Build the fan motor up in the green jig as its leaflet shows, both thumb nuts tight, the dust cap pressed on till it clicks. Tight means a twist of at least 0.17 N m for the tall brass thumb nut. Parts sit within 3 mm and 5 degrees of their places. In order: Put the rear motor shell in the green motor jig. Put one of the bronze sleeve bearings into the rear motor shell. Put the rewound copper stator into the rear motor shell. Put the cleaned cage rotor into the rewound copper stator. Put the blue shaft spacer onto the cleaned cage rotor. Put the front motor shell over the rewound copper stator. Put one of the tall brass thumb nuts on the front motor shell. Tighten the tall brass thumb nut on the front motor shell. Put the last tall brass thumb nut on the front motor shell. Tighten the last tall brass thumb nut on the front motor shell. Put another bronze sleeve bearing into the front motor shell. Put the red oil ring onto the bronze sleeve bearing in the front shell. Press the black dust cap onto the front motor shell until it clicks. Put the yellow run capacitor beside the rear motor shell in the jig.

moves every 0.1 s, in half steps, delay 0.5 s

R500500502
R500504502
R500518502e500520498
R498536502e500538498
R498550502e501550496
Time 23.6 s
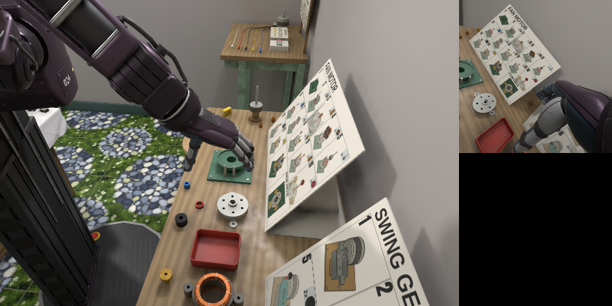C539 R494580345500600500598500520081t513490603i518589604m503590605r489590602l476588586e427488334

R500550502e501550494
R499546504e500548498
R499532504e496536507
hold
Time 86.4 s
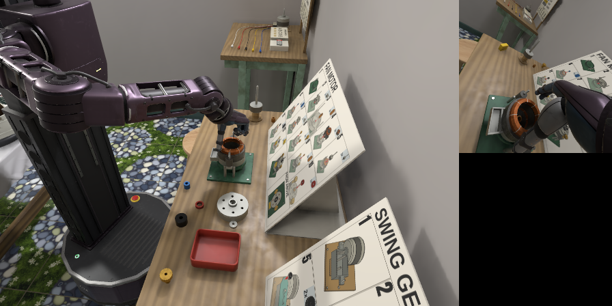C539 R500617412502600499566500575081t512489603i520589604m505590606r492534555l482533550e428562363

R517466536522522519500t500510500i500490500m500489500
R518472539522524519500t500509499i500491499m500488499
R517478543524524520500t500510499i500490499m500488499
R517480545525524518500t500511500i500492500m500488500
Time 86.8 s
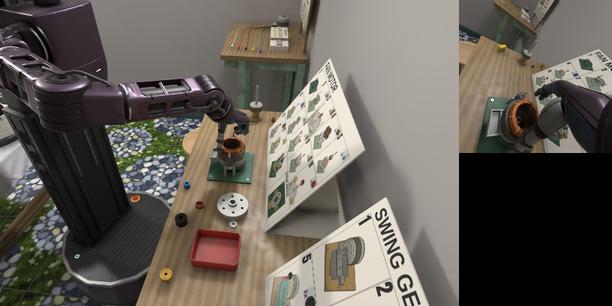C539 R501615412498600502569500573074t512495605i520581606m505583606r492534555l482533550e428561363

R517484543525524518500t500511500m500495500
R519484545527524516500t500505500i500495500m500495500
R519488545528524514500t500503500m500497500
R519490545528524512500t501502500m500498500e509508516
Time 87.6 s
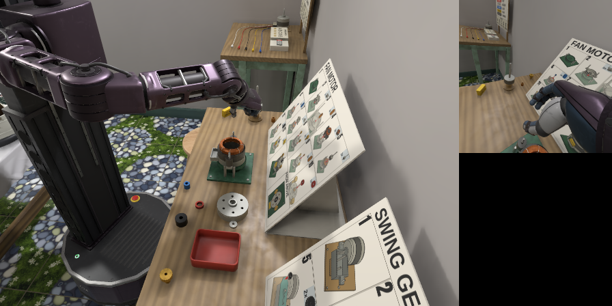C539 R507605428480591536588500548029t512519604i520560606m505561605r492534555l482533550e435562373

R516494547529526506500
R514496546531524507500m500501500
R516496547532524505500
R516498547530524503500
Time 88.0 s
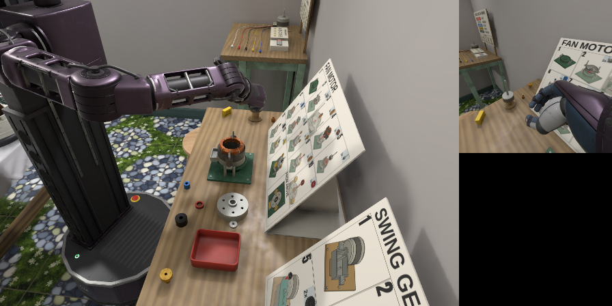C539 R511602438480578560595500531014t514528603i519553604m505555604r492534555l482533550e437564376

R516500549531524501500
R516500549531524501500
R515502551533524499500
R514502548531524497500
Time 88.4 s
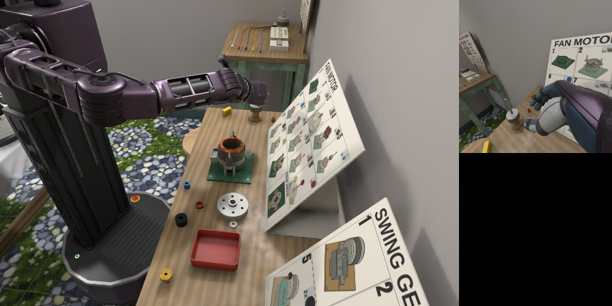C539 R515601448489562578599500514024t513521605i520558605m505557605r492534556l482533550e438568378

R514504548531524497500
R514502548532526495500e518500541
R515506551530526494500e512520546
R515510551530526494500e507546551
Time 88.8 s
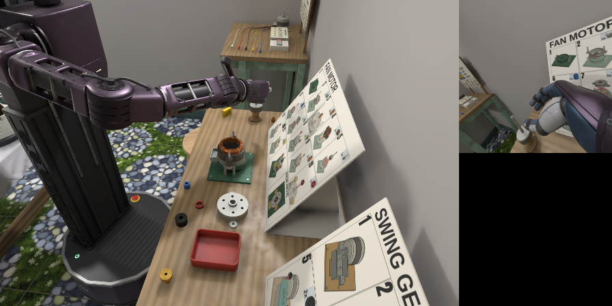C539 R519600458502544590600500497024t513521605i520558605m505558605r492534556l482533550e439572382

R514510548528524492500e500568555
R511516541525520491500e490578555
R509518533518516492500e484574552
R504514519511510496500e488550534
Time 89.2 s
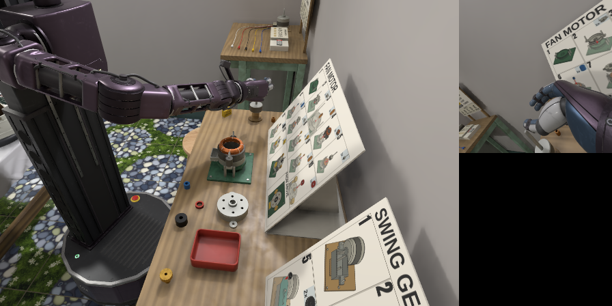C539 R523600467519522596598500480024t513521605i520558605m505558605r492534556l482533550e442574388

Re497520516
hold
hold
hold
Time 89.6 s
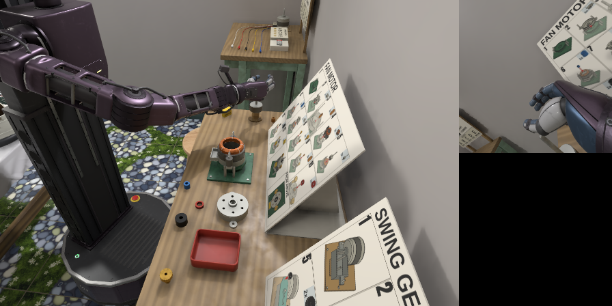C539 R526602476534504594594500466024t513521605i520558605m505558605r492534556l482533550e442586399

Rt499493500i498493501m498494500
Rt498484500i498486496m498485493
Ri498484495m499485493
Ri498485494m500486492
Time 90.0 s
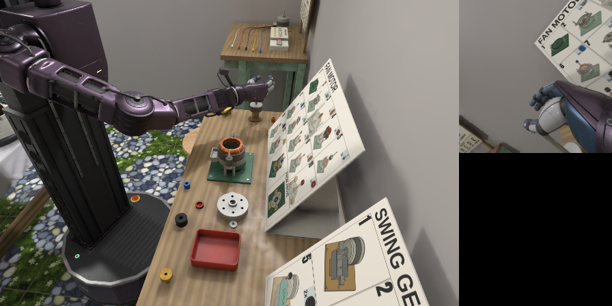C539 R527603478537500593593500463024t513521605i520558605m505558605r492534556l482533550e440592403

Ri499487492m501489492
hold
Ri500495495
Ri500498497
hold
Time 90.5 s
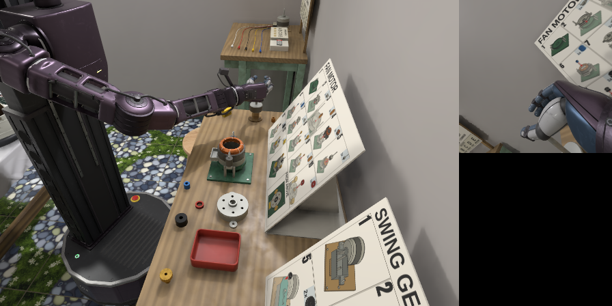C539 R527603478537500593593500463023t511507605i518543601m504543599r492534556l482533550e440592403

Ri500499499
hold
hold
hold
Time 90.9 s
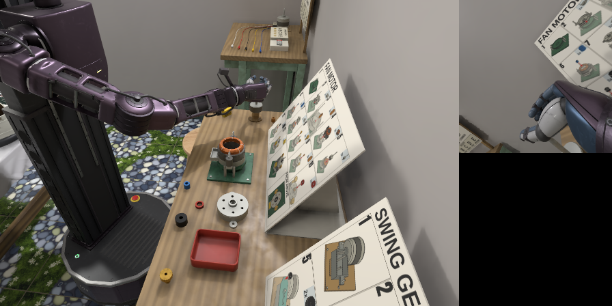C539 R527603478537500593593500463015t511505605i517532594m504534592r492534556l482533550e440592403

hold
R502520502
R502540502
R500548502
R498542500
R498526500
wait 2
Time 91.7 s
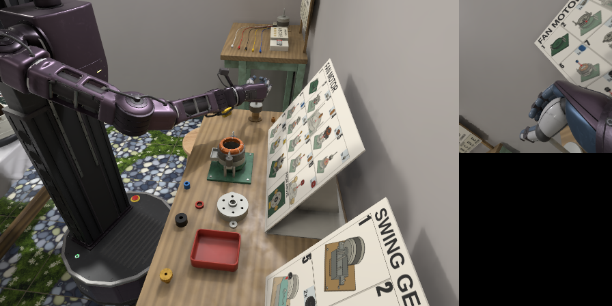C539 R527605478537500593593500463015t511505605i517531592m504534592r492534556l482533550e440593404

hold
hold
R497498503t499499500
R495498503502500498500
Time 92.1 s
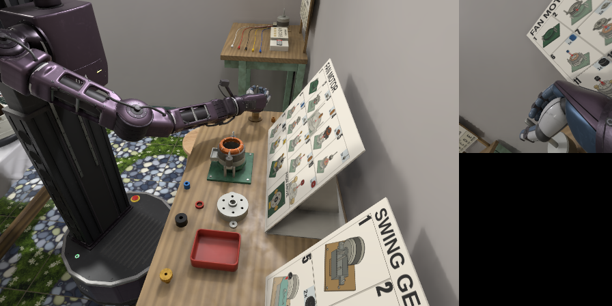C539 R527613478537500593593500463015t511505605i517531592m505534592r492534556l482533550e437600408

R495498503
Rt500499500
hold
hold
hold
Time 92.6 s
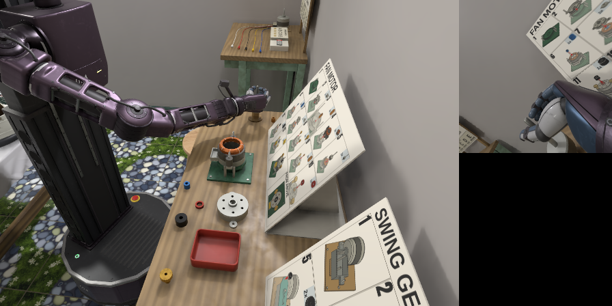C539 R527613478537500593593500463015t511505605i517531592m504534592r492534556l482533550e437600408

hold
R498500500
hold
hold
R498500502
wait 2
Rt503518500
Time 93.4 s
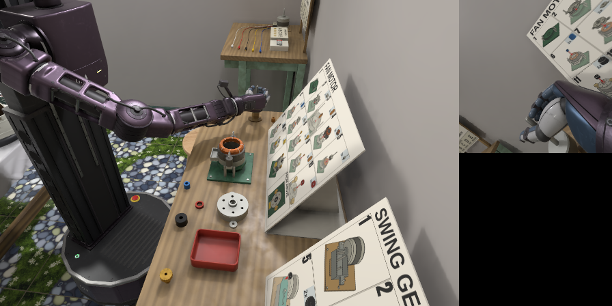C539 R527613478537499593593500463016t510504605i517531592m504534592r492534556l482533550e437600408

Rt501513501
Rt501512501
Rt500510501
Ri500499499
Rt500512499
Rt501518497i499496496
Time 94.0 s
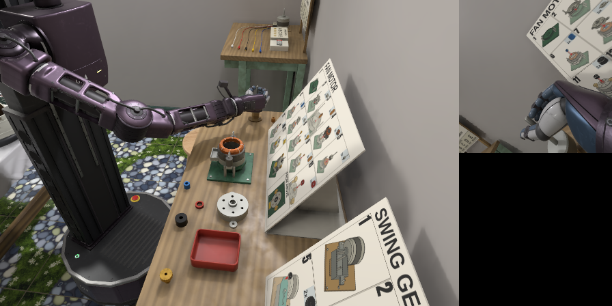C539 R527613478537499593593500463008t511512605i517531592m504534592r492534556l482533550e437600408

Rt501521496i499494495m500499500
Rt501522495i499493494m500498499
Rt501522494i499493494m500496499
hold
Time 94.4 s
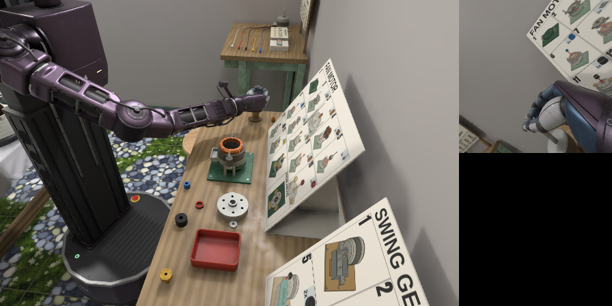C539 R527613478537499593593500463003t511518607i517533594m504534592r492534556l482533550e437600408

hold
R498492502
R494486501
R491480502
R492476500
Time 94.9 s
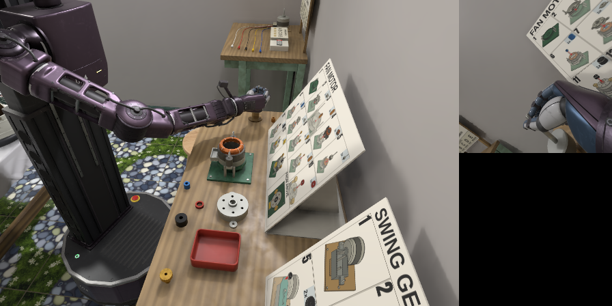C539 R527613478537499593593500463002t512520607i517534594m504535593r492534556l482533550e437600408

R494464501
R494450499
R494442490
R491440477
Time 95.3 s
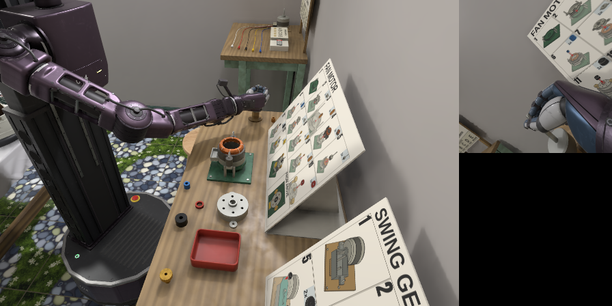C539 R526612478537499593593500463000t511522606i517534594m504535594r492534556l482533550e437600407

R483442455500498500500
R476446431
R470454413500496500500
R466462404
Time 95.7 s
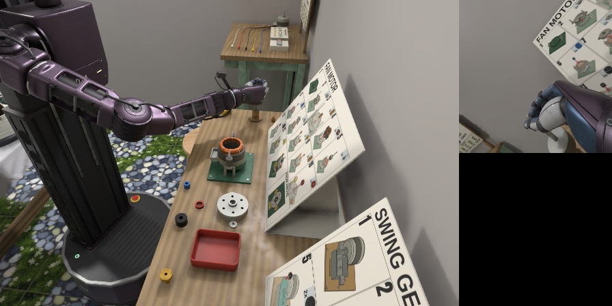C539 R525604478537499593593500463000t511522606i517534594m504535594r492534556l482533550e438596403

R464470402
R464474402500496500500
R465478400
R465482398500496498500
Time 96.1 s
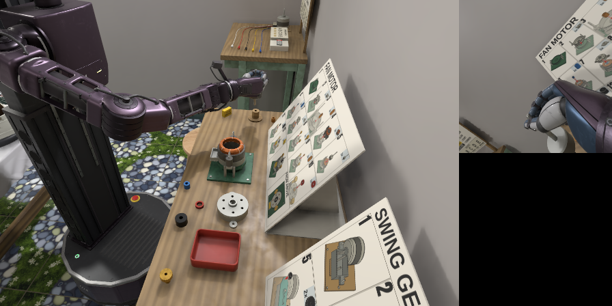C539 R522593467537499593593500463000t511522606i517534594m504535594r492534556l482533550e439586390

R465488398
R467492399500496500500
R466498402500496500500
R468502411
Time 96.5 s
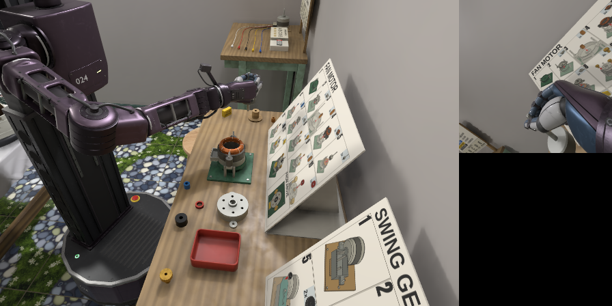C539 R515588447535499594594500465000t511522606i517534594m504535594r492534556l482533550e431581372

R475508429
R483516449
R490530473
R494542489
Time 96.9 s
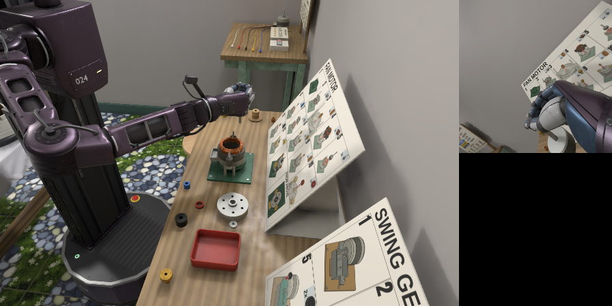C539 R508586426533499594594500467000t511522606i517534594m504535594r492534556l482533550e418583358

R498544500t502516497m500497496
R499536504t502517497
R499520504t503519496i499494496m501495495
R499508504t504521495m501494494
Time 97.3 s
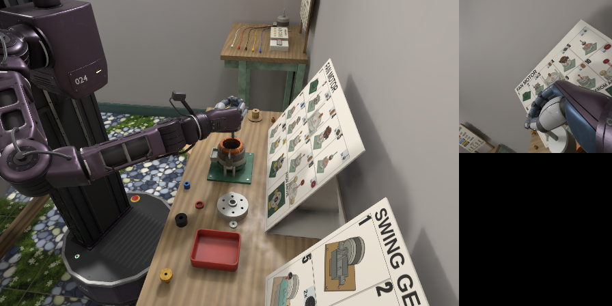C539 R504588413533499595595500467000t511522606i517534594m504535594r492534556l482533550e406591353

Rt504522494
R499498504
hold
hold
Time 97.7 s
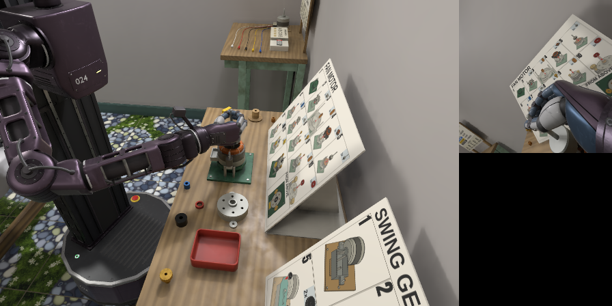C539 R503596411532499595595500468001t510521606i517534594m504536594r492534556l482533550e404601357

hold
hold
hold
R499496504
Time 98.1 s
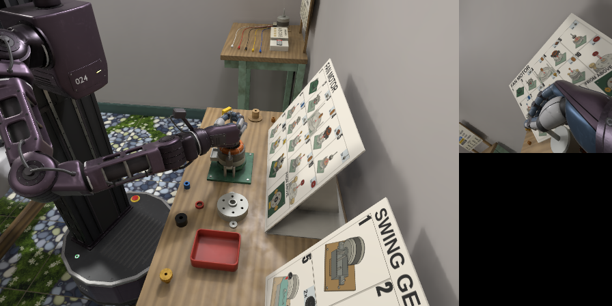C539 R503597411532499595595500468000t511522606i517534594m504536593r492534556l482533550e403602358

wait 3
R501500504509498498500
R501504506515500495500
R499506506513500497500
hold
R500498502
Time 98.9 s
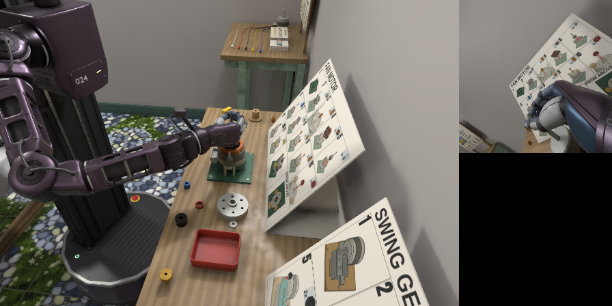C539 R503597411532499595595500468000t511522606i517534594m504536593r492534556l482533550e403602358

hold
hold
hold
hold
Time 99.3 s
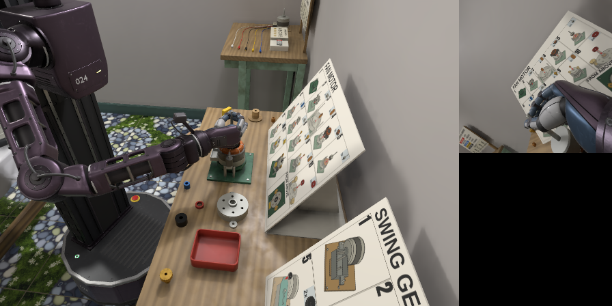C539 R503598412532492594595500468000t511522606i517534594m504536593r492534556l482533550e403608362

R499502504
R499508504
R499510504
R499510504
R499506504
R499506504
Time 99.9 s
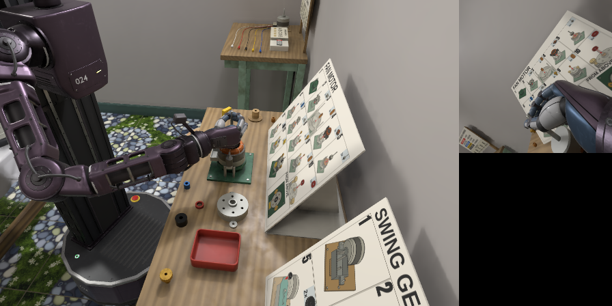C539 R503598412532491594595500468000t511522606i517534594m504536593r492534556l482533550e403608363

R499504504
R499504504
R500504502
R500504502
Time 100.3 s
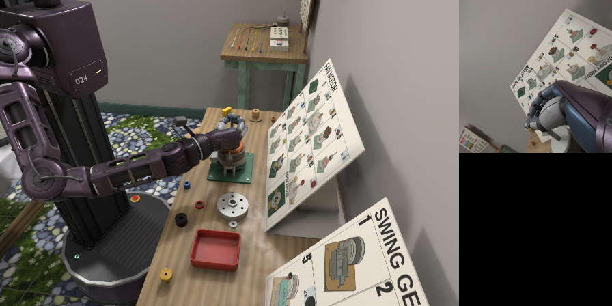C539 R503600412532491594595500468000t511522606i517534594m504536593r492534556l482533550e403610364

hold
hold
hold
R497514503
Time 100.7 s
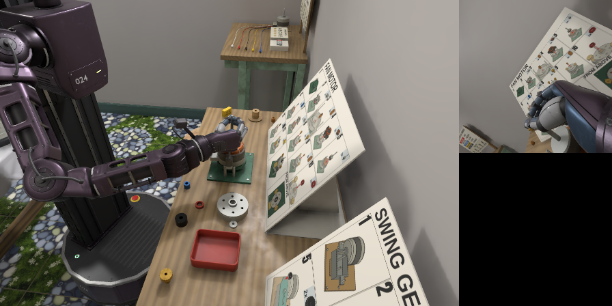C539 R504601412532491594595500468000t511522606i517534594m504536593r492534556l482533550e403611365

R498528502
R498534502
R498528502
R498516502
hold
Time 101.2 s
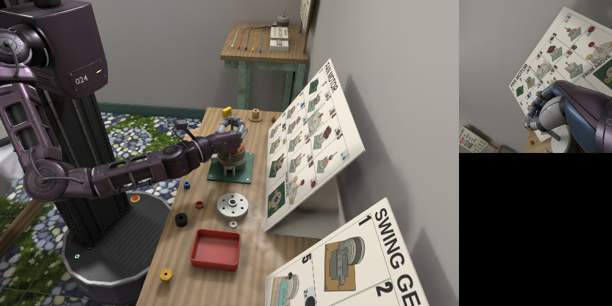C539 R504602412532491594595500468000t511522606i517534594m504536593r492534556l482533550e402611365

R500498502
hold
hold
Rt500506499i499497497m500499499
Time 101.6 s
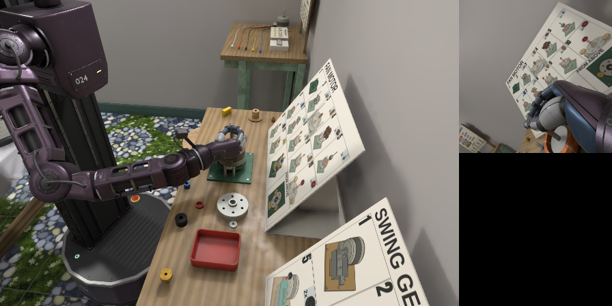C539 R503609412532491594595500468000t511522606i517534594m504536593r492534556l482533550e401616369

Rt499500500i500499500m500499500
Rt500498500i500502501m500502501
Rt501497499i500503501m499504501
Rt502490498i501514505m499514505
Rt502485497i502527509m499522509
Rt501490499i502528509m500523509
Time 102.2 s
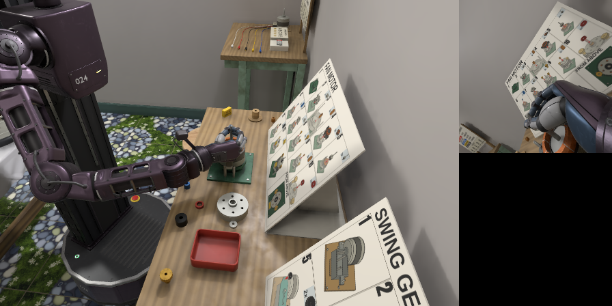C539 R503609412532491594595500468001t511522606i517535594m504536593r492534556l482533550e401616370

Rt500497500i501517505m502517506
Rt500502500i501507501m502510502
Ri500503500m502505501
Rm501503501
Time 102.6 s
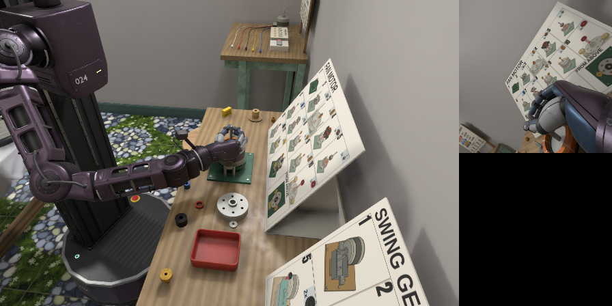C539 R503609412532491594595500468011t512517606i518540596m503541595r492534556l482533550e401616370

hold
R500492502
R500476502
R500464502
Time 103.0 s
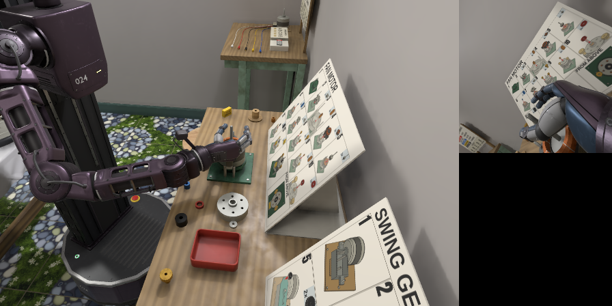C539 R503609412532491594595500468045t512508605i520566605m504565604r492534556l482533550e401616370

R500462502
R499472504
R499486504
hold
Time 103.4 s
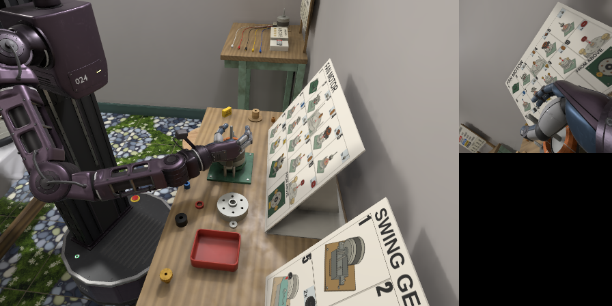C539 R503608412532491594595500468046t513510604i520568605m505568605r492534556l482533550e401616369

hold
R500478502t500506500i500495500m500495500
R498460502
R491460496491496502500m500495500
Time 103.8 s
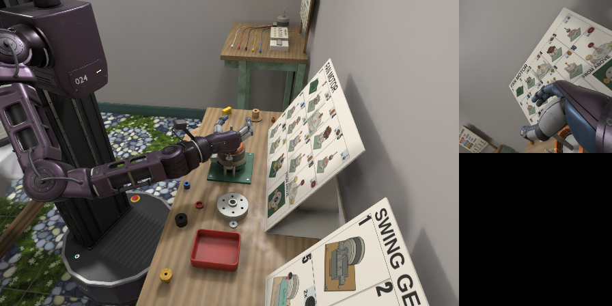C539 R503602412532491594595500468046t513510604i520568605m505568605r492534556l482533550e402612365

R480476489483492504500t500504500i500496500m500495500e495440450
R473488482474488507500t500504500i500496500
R469500481470486508500t500499500i501500500m500499500
R469506481465484509500t500510498i500496499m500495498r500500499l500500499
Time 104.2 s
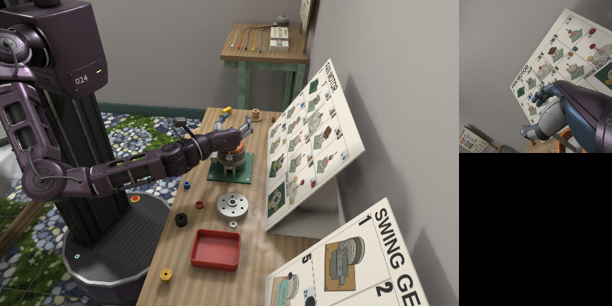C539 R503600412532491594595500468044t513511604i520567605m505567605r492534556l482533550e402611364

R469508481465484509500t500502500i500499500m500499500r500500499l501500500
R469508481464484506500t501511498i499495499m500494498l500500499
R469510483464484506500t500497501i500502501m500501501r500500501l500500501
R470512485464484504500i500501501m500502501
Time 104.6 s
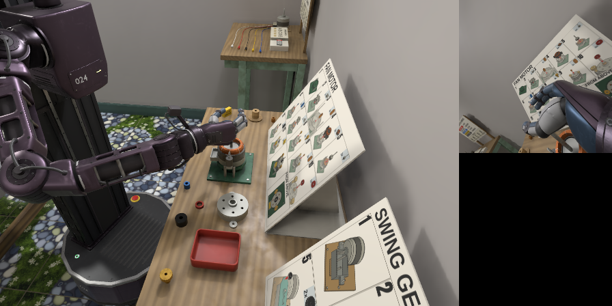C539 R499595409527504596596500473030t513517604i520560605m505560605r492534556l482533550e402599355

R473514484464484504500
R473516484462482504500m500502500
R472516486463484502500l500500499
R472516488463484500500e494466489
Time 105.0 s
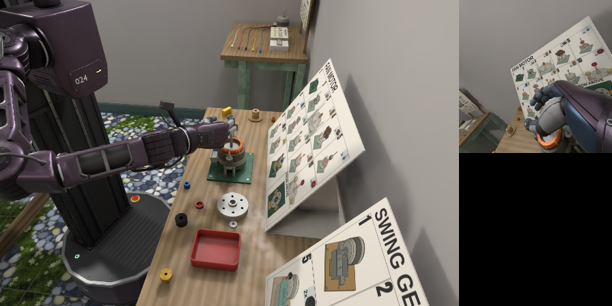C539 R493598405515528595599500484020t513524603i519558604m505556604r492534555l482533550e399588348

R472518486463484500500e494470490
R474520488466484499500e495474493
R474522490466484499500
R475522490464484496500
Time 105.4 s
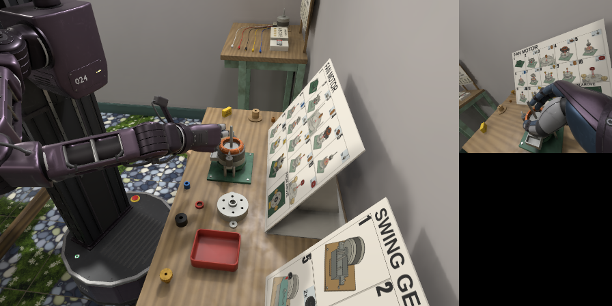C539 R487602401504552586600500495028t513519604i520560606m505559605r492534556l482533551e398581345

R475524490462484496500
R477526491464484496500
R477528493464484494500
R479528493465484492500
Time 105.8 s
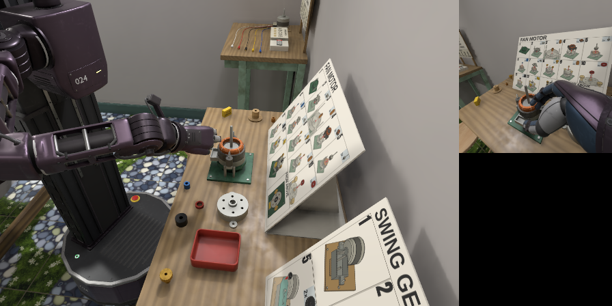C539 R481606397496571570600500506028t513519604i520559606m505560605r492534556l482533550e396575343

R480532496465484492500
R484532497465484492500
R486534499465484490500
R486536499466484488500
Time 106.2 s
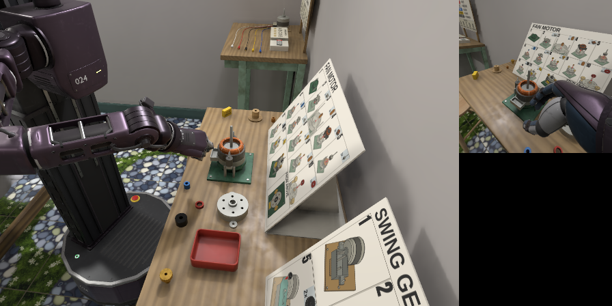C539 R476612395492585552599500516028t513519604i520559606m505560605r492534556l482533550e395572342

R487538501466484488500
R491536502472486490500
R495532505477488491500
R497520503487494495500
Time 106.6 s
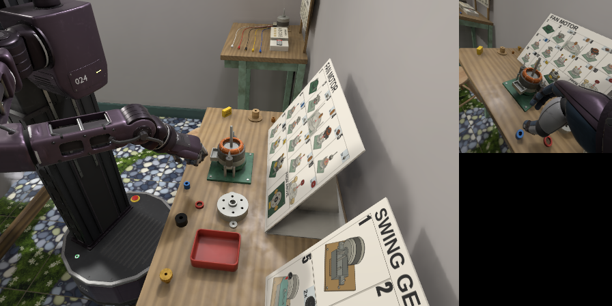C539 R472619392493596526596500528028t513519604i520559606m505560605r492534556l482533550e395570342

hold
hold
hold
R496522501498500500500
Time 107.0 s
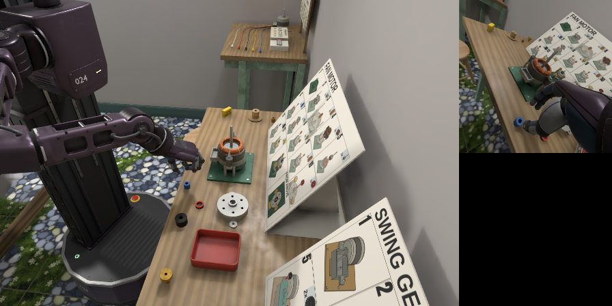C539 R471627391499600505592499538028t513519604i520559606m505560605r492534556l482533550e395572342

R494542501e500512502
R494548501e501518504
R498538502
R498524502
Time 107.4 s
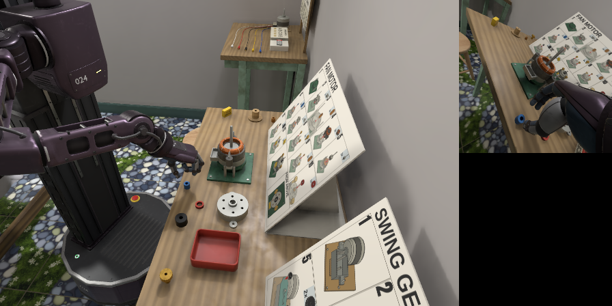C539 R470629391500600501592500540028t513519604i520559606m505560605r492534556l482533550e396573343

hold
R500500502
hold
hold
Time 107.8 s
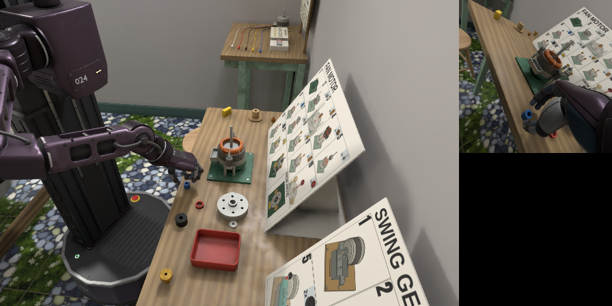C539 R470636391500600500592500540028t513519604i520559606m505560605r492534556l482533550e396575343

R502498502t500505500i500494500m500495500
hold
R502498502500498500500t500505500i500493500m500495500
Rt500504500i500495500m500495500
Rt500504500m500496500
Rt500501500i500498499m500499500r500500499
